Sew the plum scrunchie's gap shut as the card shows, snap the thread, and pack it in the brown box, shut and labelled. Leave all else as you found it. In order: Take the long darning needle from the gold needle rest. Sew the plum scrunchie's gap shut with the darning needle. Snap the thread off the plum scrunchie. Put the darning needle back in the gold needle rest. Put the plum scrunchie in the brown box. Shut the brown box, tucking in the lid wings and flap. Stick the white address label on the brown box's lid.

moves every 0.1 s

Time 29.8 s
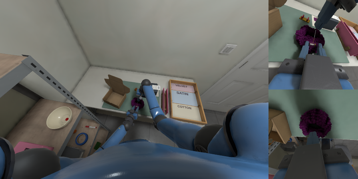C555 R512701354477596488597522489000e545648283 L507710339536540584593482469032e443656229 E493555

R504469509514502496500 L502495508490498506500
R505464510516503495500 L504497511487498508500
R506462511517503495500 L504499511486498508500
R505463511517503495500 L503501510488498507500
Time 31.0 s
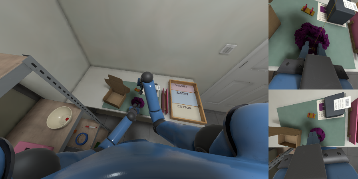C555 R518661367493592539599512490000e543650280 L510713347525564573597490476032e451656240 E493555

R501497502
hold
hold
L500503500
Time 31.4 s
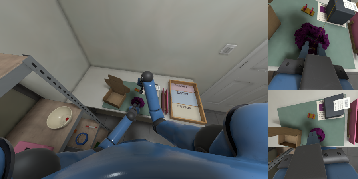C555 R518660367493592539599512490000e543650280 L510713347525564573597490476032e451656240 E493555

hold
hold
hold
hold
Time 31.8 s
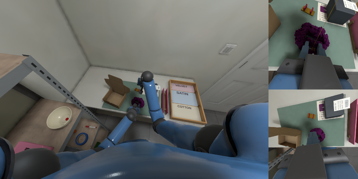C555 R518660367493592539599512490000e543650280 L510713347525564573597490476032e451656240 E493555

hold
hold
hold
hold
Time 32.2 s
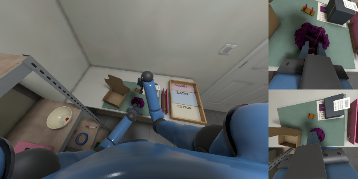C555 R518660367493592539599512490000e543650280 L510713347525564573597490476032e451656240 E493555

hold
hold
hold
hold
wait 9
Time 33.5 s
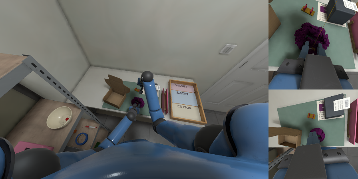C555 R518660367493592539599512490000e543650280 L510713347525564573597490476032e451656240 E493555

R499504497498500501500 L499499499
R497511494496500502500 L499495498
R496520488492499503500 L499490496500500500500
R494528482488498504500 L498486494502500499490
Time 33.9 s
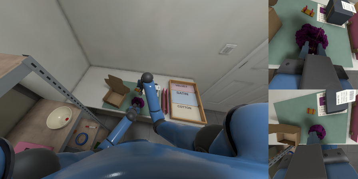C555 R516667363489595531598514489000e544650279 L509710345525563573596489476032e450656239 E493555

R492534478485497504500 L497487488506501496490
R490538475483497505500 L495490481511502493484
R490539474482497505500 L494493477514502492500
R491538474483497505500 L494494476515502492500
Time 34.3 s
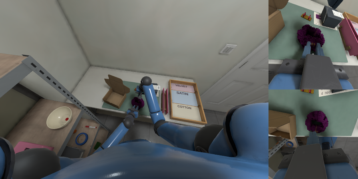C555 R512684352482598505598519490000e545651277 L507706337532548582595485472016e443656229 E493555

R491538474483497505500 L496495481512503493500
R492537475483498505500 L498498487507503495500
R493529479488498504500 L500499494503501497500
R495521483493499503500
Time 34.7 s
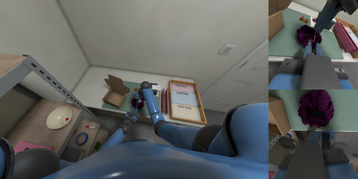C555 R509698342476596484597523489000e546651276 L506705332537538585593481467016e438655223 E493555

R496514486496499501500
R497508488
R498504492500500500500
R499503496
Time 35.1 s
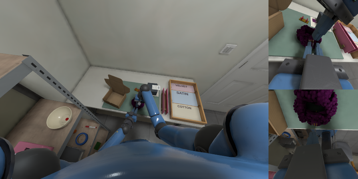C555 R508702338475595481597523488000e546652273 L506705332537538585593481468016e438655223 E493555

hold
hold
L500500500500500500484
hold
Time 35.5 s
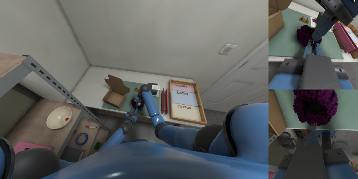C555 R508702338475595481597523488000e546653272 L506705332537538585593481468016e438655223 E493555

hold
hold
hold
hold
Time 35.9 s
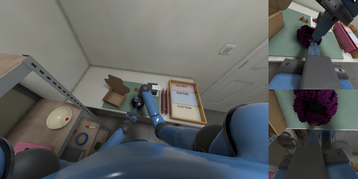C555 R508702338475595481597523488000e546653273 L506705332537538585593481468000e438655223 E493555

R500500500500500500514
hold
hold
hold
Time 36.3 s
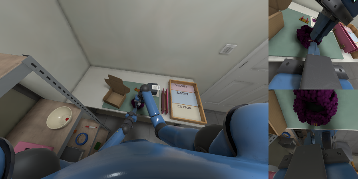C555 R508702338475595481597523488014e546653273 L506705332537538585593481468000e438655223 E493555

hold
hold
R500499502 L499503499
R500499506 L497510497
R500500513 L495515494
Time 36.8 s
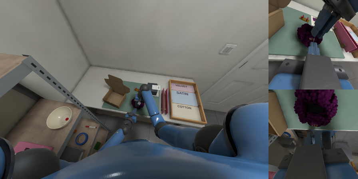C555 R508702340475595481597523488014e546652274 L505708331537538585593481468000e438655223 E493555

R501500520 L494518493
R501500521 L495519494
R500500516 L495517495
R500500509 L497511496
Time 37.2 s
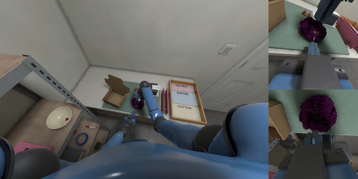C555 R508702347475595481597523488014e544649281 L503716329537538585593481468000e438655223 E493555

L499505497
hold
hold
hold
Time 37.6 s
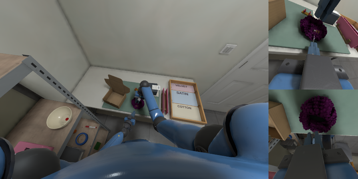C555 R508702348475595481597523488014e544649282 L503716328537538585593481468000e438655223 E493555

L500500503
L501500506
L502500509
L502499511
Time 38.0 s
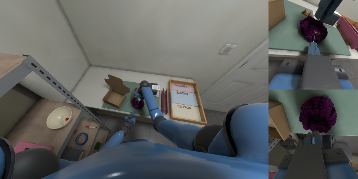C555 R508702348475595481597523488014e544649282 L503716331537538585593481467000e440656225 E493555

L503496512
L503495511
L503494510
R500500500 L503494511
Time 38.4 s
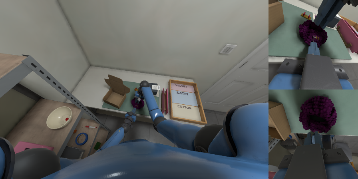C555 R508702348475595481597523488014e544649282 L505714336537538585593481467000e442656227 E493555

R500503500 L502494511
R500507499 L502495510
R499511497 L502495508
R499513496 L501497505
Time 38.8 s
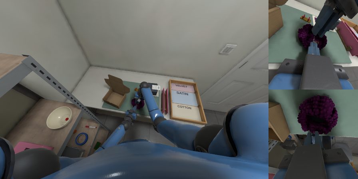C555 R508706347475595481597523488014e544649281 L506712340537538585593481468000e444656230 E493555

R499511497 L501498503
R499508498 L500499501
hold
hold
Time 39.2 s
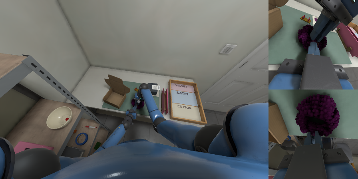C555 R507709346475595481597523488014e544650281 L506712341537538585593481468000e444656230 E493555

R500500500501500500486
hold
hold
hold
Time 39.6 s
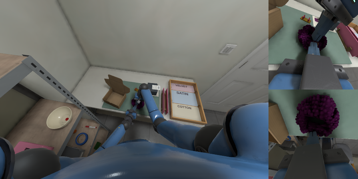C555 R507709346475595482597523489001e544650280 L506712341537538585593481468000e444656230 E493555

hold
hold
hold
hold
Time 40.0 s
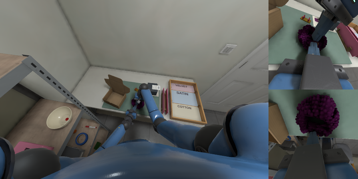C555 R507709346475595482597523489000e544650280 L506712341537538585593481468000e444656230 E493555

L500500500501500500532
hold
hold
hold
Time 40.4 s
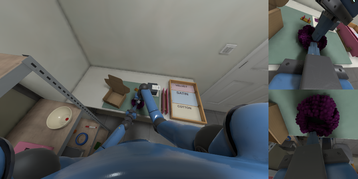C555 R507709346475595482597523489000e544650280 L506712341537537585593482468006e444656230 E493555

hold
hold
hold
hold
R501499501
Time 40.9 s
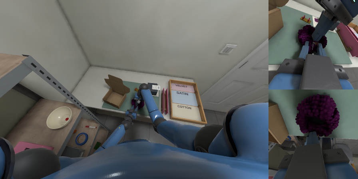C555 R507709346475595482597523489000e544650280 L506712341537537585593482468032e444656230 E493555

R501498503
R502496507
R503494511
R504491515 L500498499
